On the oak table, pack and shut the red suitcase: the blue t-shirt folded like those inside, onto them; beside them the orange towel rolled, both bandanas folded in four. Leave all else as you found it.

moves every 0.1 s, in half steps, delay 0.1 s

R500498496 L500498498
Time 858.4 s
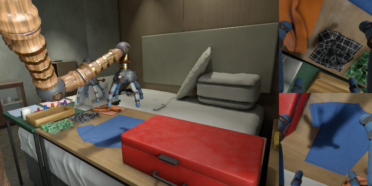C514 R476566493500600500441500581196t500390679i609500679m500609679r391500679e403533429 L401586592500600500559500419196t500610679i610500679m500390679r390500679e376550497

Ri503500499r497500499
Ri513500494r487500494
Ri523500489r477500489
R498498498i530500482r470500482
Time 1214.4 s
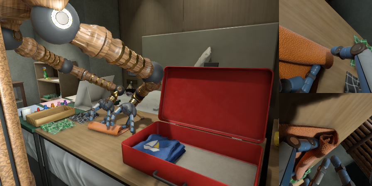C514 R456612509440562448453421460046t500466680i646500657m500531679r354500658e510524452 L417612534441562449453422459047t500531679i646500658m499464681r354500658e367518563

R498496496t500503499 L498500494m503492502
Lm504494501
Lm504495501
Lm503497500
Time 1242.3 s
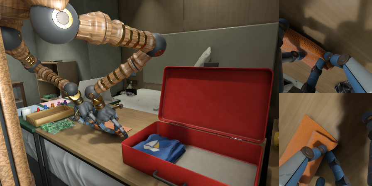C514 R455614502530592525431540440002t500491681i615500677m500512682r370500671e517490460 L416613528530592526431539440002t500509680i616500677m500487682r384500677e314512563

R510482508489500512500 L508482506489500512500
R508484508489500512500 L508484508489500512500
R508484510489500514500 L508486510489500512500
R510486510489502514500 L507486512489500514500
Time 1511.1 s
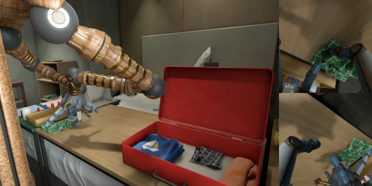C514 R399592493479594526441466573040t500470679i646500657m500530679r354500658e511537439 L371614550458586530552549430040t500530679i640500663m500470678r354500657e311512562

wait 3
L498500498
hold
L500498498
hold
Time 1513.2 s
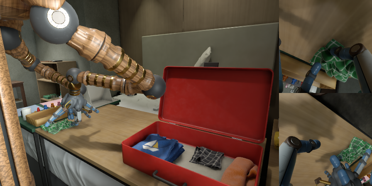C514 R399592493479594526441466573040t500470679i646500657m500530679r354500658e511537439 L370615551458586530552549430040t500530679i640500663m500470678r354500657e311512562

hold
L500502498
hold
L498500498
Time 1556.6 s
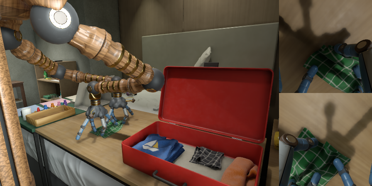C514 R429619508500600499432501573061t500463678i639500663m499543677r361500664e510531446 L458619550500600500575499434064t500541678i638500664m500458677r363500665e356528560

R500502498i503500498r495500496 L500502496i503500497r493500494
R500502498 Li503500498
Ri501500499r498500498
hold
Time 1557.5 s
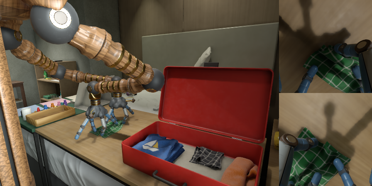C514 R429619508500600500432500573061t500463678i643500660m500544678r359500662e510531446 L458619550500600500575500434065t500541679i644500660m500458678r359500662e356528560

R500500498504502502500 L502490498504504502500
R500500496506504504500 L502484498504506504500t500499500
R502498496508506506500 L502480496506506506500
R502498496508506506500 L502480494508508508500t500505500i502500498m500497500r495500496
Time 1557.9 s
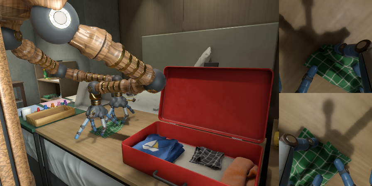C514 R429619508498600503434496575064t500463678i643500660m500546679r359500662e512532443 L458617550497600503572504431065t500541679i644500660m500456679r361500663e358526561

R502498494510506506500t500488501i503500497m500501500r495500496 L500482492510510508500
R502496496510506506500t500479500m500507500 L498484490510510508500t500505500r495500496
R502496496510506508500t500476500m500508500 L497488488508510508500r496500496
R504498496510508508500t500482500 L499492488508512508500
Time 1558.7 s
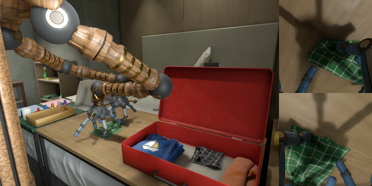C514 R430617508489598517443480580095t500440677i646500657m500554679r354500658e517536431 L457614548487598517559521422074t500547679i646500658m500453679r354500657e368520562

R502502494508506506500t500497502 L500510496506508504500
R500504496508504504500t500498502 L496512498504504504500
R498506498506504504500t500498503 L496512498502502502500
R498506498t500499502 L498508498
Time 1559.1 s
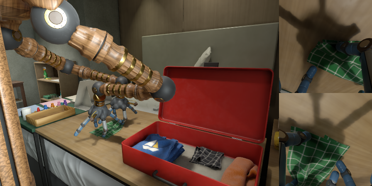C514 R431616508487597520446476581094t500442678i646500657m500554679r354500658e518538427 L457616548485597521555525420074t500547679i646500658m500453679r354500657e371520561

Rt500499502
Rt500499501
Rt500500501
Lt500501501
Rt500501501
R496506498
R496504498t500501501 L498502500
hold
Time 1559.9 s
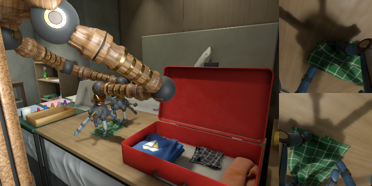C514 R431616508488597520447476581091t500444680i646500657m500554679r354500658e518538427 L457616547486597520555525420073t500546679i646500658m500453679r354500657e370520561

R496504500t500501500
Rt500501500
Lt500502501
Rt500501500
hold
R498502498
R500502496t500501500 L502500498
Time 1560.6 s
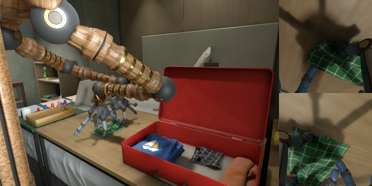C514 R430616508487597521447476581090t500445679i646500657m500554679r354500658e519538426 L457616547486597520555525420073t500546679i646500658m500453679r354500657e370520561

R502502494 L504502496
R506502492 L510502490t500503501
R511502488t500499500 L515502487
R515504485 L519504485
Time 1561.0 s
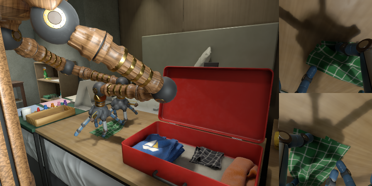C514 R432616506486597521447475581087t500448679i646500657m500554679r354500658e520538424 L459617546486597520555525420072t500545678i646500658m500453679r354500657e373521560

R517504485t500497500 L521504483t500505502
R517504485502500500500t500495500 L521506481t500506502
R517504485t500494501 L521506481t500507502
R517506485t500493502 L521506483t500509502
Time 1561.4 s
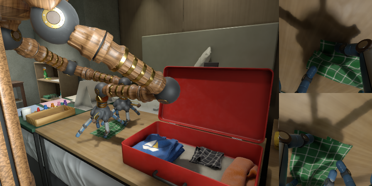C514 R435616504486597522447474581086t500449677i646500657m500554679r354500658e522538419 L463617543486597520555525420070t500542678i646500658m500453679r354500657e377522558

R517506485t500492502 L521506481502500500500t500510503
R519506483t500491502 L521508481t500511503
R519506483t500489503 L521508481t500512503
R519508485502500502500t500488503 L521508481t500513504
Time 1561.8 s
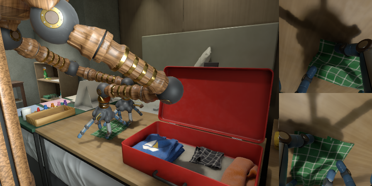C514 R439617501486597522447474581085t500450677i646500657m500554679r354500658e524537415 L468617540486597521555525420069t500542677i646500658m500453679r354500657e382523556

R519508485 L521508481t500515504
R519508483t500486503 L523508481t500516504
R519508483t500485504 L523508481t500517504
R519508483t500484504 L521508481t500517505
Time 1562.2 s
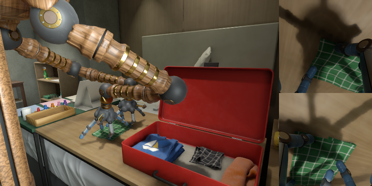C514 R442616498486596522448474581085t500450677i646500657m500554679r354500658e526536411 L473617537486597520555525420070t500543677i646500658m500453679r354500657e387524553

R519508483t500483504 L521508479t500517505
R519510483t500483504 L521510479t500518505
R521510483t500482504 L521510479t500518505
R521510481t500481504 L521510479t500519505
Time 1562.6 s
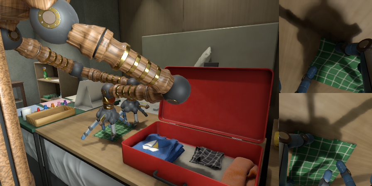C514 R445616495486597522448474581086t500449678i646500657m500554679r354500658e529534407 L477617533486597520555525420072t500544678i646500658m500453679r354500657e391525551

R521510481 L521510479504498502500
R519510481t500481503 L523510479t500519504
R519510483 L523512479
R521510483 L521510479t500519504
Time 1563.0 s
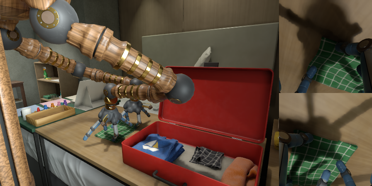C514 R449616492486597522448474581089t500446679i646500657m500554679r354500658e530533403 L482617530485597521556525421072t500545678i646500658m500453679r354500657e396525548

R521510483 L521510479
R519510483 L521510481
R517510485 L517510483
R513508487t500484502 L513508485
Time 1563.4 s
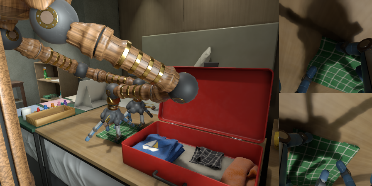C514 R453616489486597522448474581090t500445679i646500657m500554679r354500658e532531398 L486617526485597521556525421073t500546678i646500658m500453679r354500657e400525545

R508508490t500485502 L509508488t500517504
R504508492504500502500
Rt500487502 L500508496t500515504
Rt500488502
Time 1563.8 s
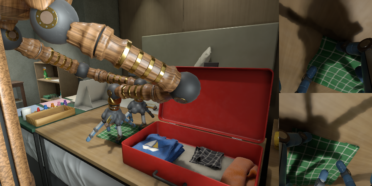C514 R454616488486596523448473581091t500444679i646500657m500554679r354500658e533531396 L487616525485597521556525421075t500547679i646500658m500453679r354500657e402526544

hold
Rt500489502 Lt500514503
R504508494t500490502 L500508494t500513503
R506506492500498500500 L502506494
R510506490498496500500t500490502 L504506492500498500500t500512503
R513506489498496500500t500492502 L506506490498498498500
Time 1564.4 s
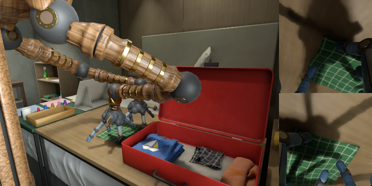C514 R454616487486597522447474581092t500443679i646500657m500554679r354500658e533529396 L488616525486597521556525421075t500548679i646500658m500453679r354500657e402526544

R517506487498496498500 L506506490498496498500t500510503
R517506487498494496500t500493502 L506506490498496498500
R517506485496494498500t500494502 L508506490498496498500t500508502
R517508485496494498500t500495502 L508506490498496498500t500507502
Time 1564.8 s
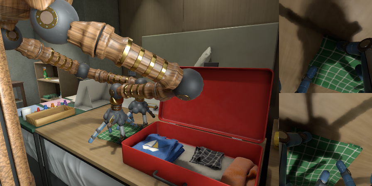C514 R458616485487597519443477579092t500443679i646500657m500554679r354500658e535526396 L490616523487598518558522422077t500550680i646500658m500453679r354500657e402527543

R517506485496494498500t500496501 L509506488496496498500t500506501
R517506485496494498500 L507506488t500505501
R515506487496496498500t500496501 L506506490498498498500t500504501
R513506489496496496500t500496501 L506504492498498498500
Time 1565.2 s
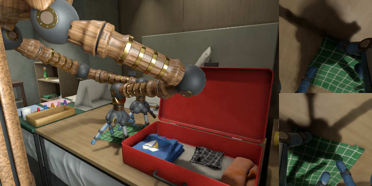C514 R461617482488598514440481578091t500444679i646500657m500554679r354500658e537523396 L492617521488598515560519422076t500549679i646500658m500453679r354500657e402528542

R508504490 L502502494498498498500t500504501
R506504494t500497500 L502502496t500503501
R502502496500498500500 L500502498500498500500t500502501
hold
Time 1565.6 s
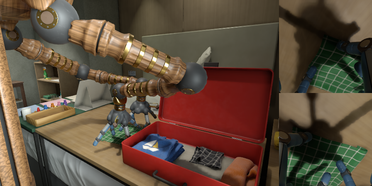C514 R463617480490599513439484577091t500444679i646500657m500554679r354500658e537522396 L493617520489599513561517423077t500549679i646500658m500453679r354500657e403528542

Rt500498500 Lt500501501
Rt500499500
Lt500501500
R498496500 L496498502t500501500
R498490500t500500501 L496492502
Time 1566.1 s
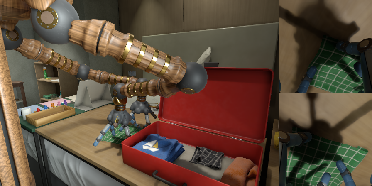C514 R464617480490599512438484577092t500443679i646500657m500554679r354500658e537522396 L493617520489599513562517423076t500549680i646500658m500453679r354500657e402528542

R496484502t500501500 L496482502t500499500
R494478502t500502500 L496476502500500498500t500498499
R492474504498498498500 L492472504498498496500
R490472506 L490472506
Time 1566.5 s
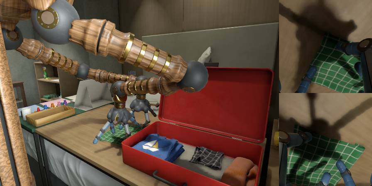C514 R463612480490599512438484576091t500444679i646500657m500554679r354500658e538520397 L492613521491599513562516423075t500547679i646500658m500453679r354500657e400527544

R492482504498498498500t500501500 L492482506498498498500
hold
hold
hold
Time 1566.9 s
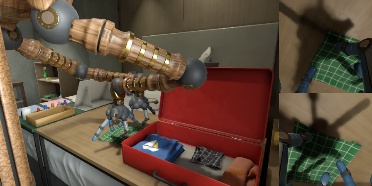C514 R462610481490599511437485576090t500445679i646500657m500554679r354500658e538519399 L492610522491599512563514424074t500547679i646500658m500453679r354500657e399527545

hold
hold
R496500502 L496500502
R496500504
hold
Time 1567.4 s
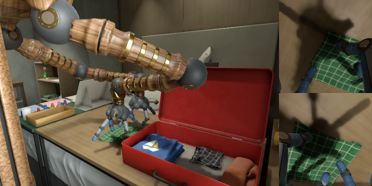C514 R462610481490599511437485576090t500445679i646500657m500554679r354500658e538519399 L492611522491599512563515424074t500547679i646500658m500453679r354500657e399527545

L496498500
hold
hold
R496498500t500506500m500494500 L496498502t500495500m500506500
R494496500498498498500t500512500m500489500 L492496504498498500500t500489500m500511500e498496504
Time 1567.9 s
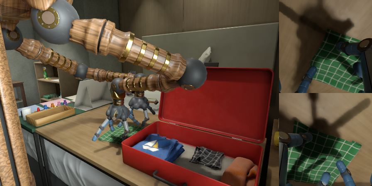C514 R462610481490599511437485576089t500446679i646500657m500554679r354500658e538519399 L491611522491599512563515424074t500547679i646500658m500453679r354500657e399527545

R492494502t500513500m500488500 L488494507498496498500t500489500m500512500e490496510
R492494506498496498500t500513500m500488500 L486492509496496496500t500488500m500512500
R490492506496494496500t500513500m500488500 L484492509496496496500t500497499i499500501m500506498r501500501
R488490503496496496500t500506500m500488500 L483492511496496498500t500499500i501500500m500502500r500500501
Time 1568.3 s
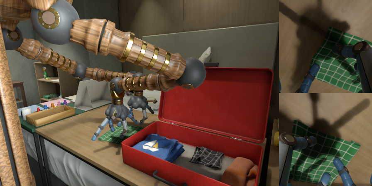C514 R461609482492599510435487575058t500462679i646500657m500540679r354500658e538518404 L489609523493599510565512425046t500532679i646500658m500467679r354500657e394527548

R488492503496496496500t500506500m500494500 L481490511496494498500t500499500m500501500
R490492504496494496500t500502499m500499499 L481490511496494496500t500493498i497500503m500508497r503500503
R490492506496494496500t500506498i498500502m500494498r502500502 L481490513496496496500t500499500i499500500m500502500r501500500
R490490506496496496500t500501500i501500500m500497500r500500499 L483490513496496498500t500499500m500502500
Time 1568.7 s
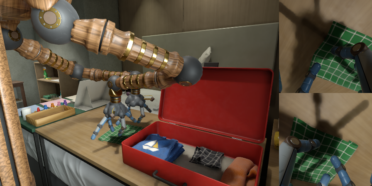C514 R459608483494600506431492572043t500470679i646500657m500532678r354500658e537517409 L486608526495600507568508428037t500529677i644500659m500472677r356500659e388528550

R490490504496496496500t500503499i499500501m500496499r501500500 L483492511496494498500t500495498i499500501m500507497r501500501
R490492504496494496500t500506497i494500505m500491496r503500503 L481492511496494496500t500500501i504500496m500501500r496500496e477500511
R490492504496494496500t500499501i500500499m500501501r495500496 L481492511496496496500t500497499i503500498m500505498r497500498
R488490505496494496500t500496502i503500498r495500496 L481490511496496498500t500503502i505500496m500495503r495500496
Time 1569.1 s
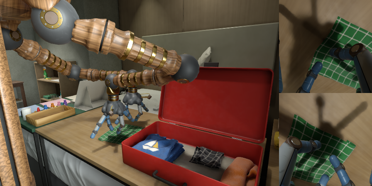C514 R458606484497600503428496570030t500475677i642500660m500525676r359500662e536515415 L483606529497600504571504430033t500528678i642500661m500475677r358500661e383529553

R490492504496496496500i504500497 L484492509496494498500m500495502
R492494504496496498500 L486492509496496498500
R494494502r499500499 L490494508496498498500
R496496500498498498500 L492496504498498498500i502500498r498500498
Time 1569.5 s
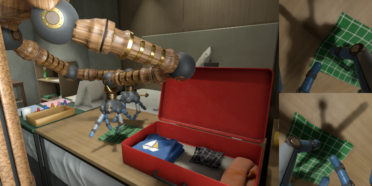C514 R456604485499600501426499567040t500470679i646500657m500529679r355500658e535514420 L479604531499600501573501432039t500530679i644500659m500471679r356500659e378530554

R496498500
L498498500
hold
hold
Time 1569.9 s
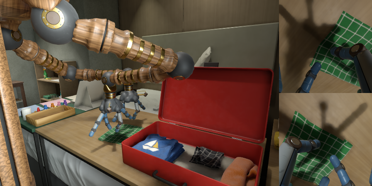C514 R455604485500600500426500567040t500470679i646500657m500529679r354500658e534514421 L479604531500600500574500433040t500530679i644500659m500470679r356500659e377530554

hold
Lr497500497
R500498498
R500498496 L500498498
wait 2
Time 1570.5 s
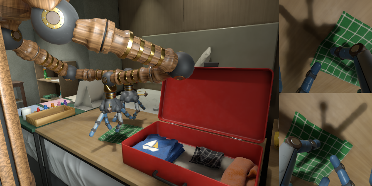C514 R456604485500600500426500567040t500470679i646500657m500529679r354500658e535514420 L479604531500600500574500433040t500530679i644500659m500470679r356500660e377530554

hold
R496504498 L496502500500498500500
R496508496500498500500 L496508500500496500500
R494514494500494500500 L498514502500496500500
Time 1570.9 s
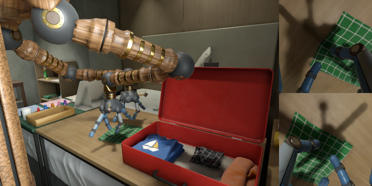C514 R455605484500600500425500566040t500470679i646500657m500529679r354500658e534514420 L479605531500600500575500434040t500530679i644500659m500470679r356500660e377531554

R492520494500494500500 L498518502500494500500
R492524494502494500500e496506504 L496524502500492500500e500508494
R494528494502492500500 L496528502500492500500e498510494
R494528494500492500500 L496528500500494498500e500512492
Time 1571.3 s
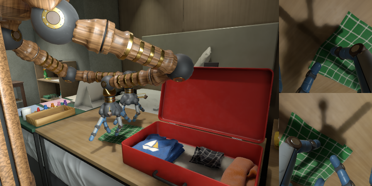C514 R454611483500600500422500562040t500470679i646500657m500529679r354500658e534516421 L479610532500600500578500438040t500530679i644500659m500470679r356500660e377533552

R494528496 L498528498500494498500
R496526498500498500500 L498526500
R498524498 L498522500
R498518498 L498516500
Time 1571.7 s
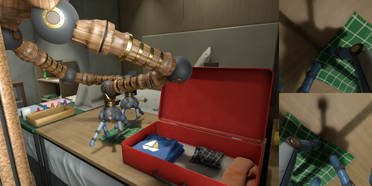C514 R454617483500600500420500560040t500470679i646500657m500529679r354500658e532519421 L478617532500600500580500440040t500530679i644500659m500470679r356500660e376536551

R498512498 L498510498
L498504498
hold
hold
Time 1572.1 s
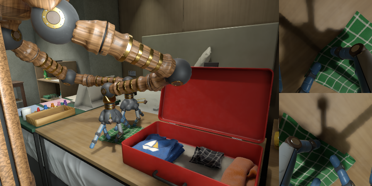C514 R454618483500600500420500560040t500470679i646500657m500529679r354500658e532520421 L478618532500600500580500440040t500530679i644500659m500470679r356500660e376537550

R498500500
R498502500 L498502500
hold
R500502498
R500502498
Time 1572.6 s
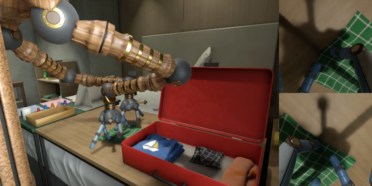C514 R454619483500600500420500561040t500470679i646500657m500529679r354500658e532520421 L478619532500600500580500440040t500530679i644500659m500470679r356500660e376537550

R498502500 L500500498
hold
hold
L498498500
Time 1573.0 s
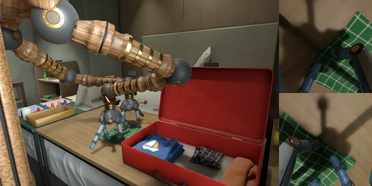C514 R454619483500600500420500561040t500470679i646500657m500529679r354500658e532520421 L478619532500600500580500440040t500530679i644500659m500470679r356500660e376537550

hold
R498502498m500501500 L498500498
L498502498
hold
Rm501501500 L498502500
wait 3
Lm501499501
hold
R498504498
L498504498
Rm500501501
hold
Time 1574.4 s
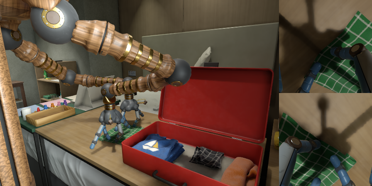C514 R454619483500600500420500561040t500471679i646500657m500530679r354500658e532520421 L478619532500600500580500440039t500530679i644500659m500471679r356500660e376537550

hold
R498502500t500504500m500496500 Lt500495500i502500498m500504500r498500498
hold
Rt500505500m500495500 Lt500495500m500504500
R498504498t500504500m500496500 L498502500t500496500m500504500
Rt500504500m500496500 Lt500496501m500504501
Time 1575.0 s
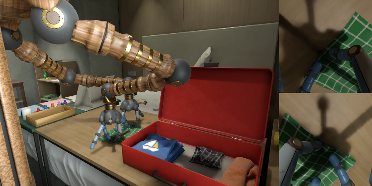C514 R454619483500600500420500561030t500476678i646500657m500525678r354500658e532520421 L478619532500600500580499440028t500523678i643500660m500476678r357500661e376537550

R498502498t500504501m500496501 Lt500496501m500504501
Rt500503501m500496501 L498504498t500496500m500504500
Rt500504500m500496500 Lt500495500m500505500
Rt500505500m500495500 Lt500495500m500504500
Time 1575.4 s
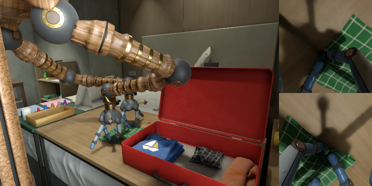C514 R454619483500600500420500561019t500482679i646500657m500520679r354500658e532520421 L478619532501600500580499440017t500517679i643500660m500481678r357500661e376537550

Rm500495500 Lt500496500m500504500
Rt500504500m500496500 Lt500496500m500504500
Rt500504500m500496500 Lt500496501m500504501
R498504498t500504501m500496501 Lt500496501m500504501
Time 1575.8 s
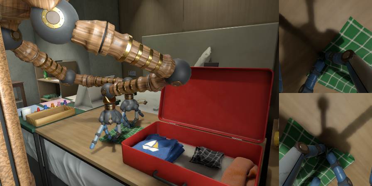C514 R454619483500600500420500561006t500488678i646500657m500514678r354500658e532520421 L478619532501600500580499440006t500511679i643500660m500486678r357500661e376537550

Rt500503501m500496501 Lt500495500m500504500
Rt500504500m500496500 L498504500t500494500m500505500
R500504498t500504500m500499500 Lt500498499m500502499
Rt500507496i498500502m500491495r502500502 Lt500491495i501500499m500512494r498500498
